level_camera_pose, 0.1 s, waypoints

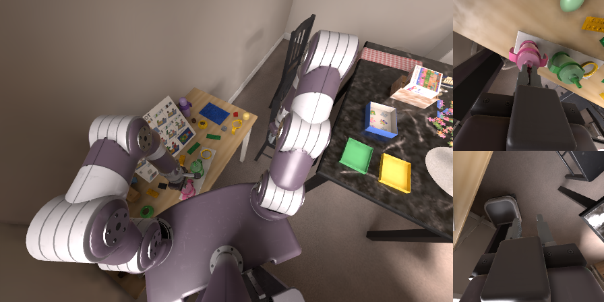R 239 690 431, 0 100 1, 95 0 32, 35. L -207 775 222, 0 100 -1, 20 1 98, 7. Base. Camera 939, 0 89 46, 100 0 0
R560673358500600501595500532035 L448694306500600499520501598007 B500500500

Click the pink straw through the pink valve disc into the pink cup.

L448696306500600499520501598000
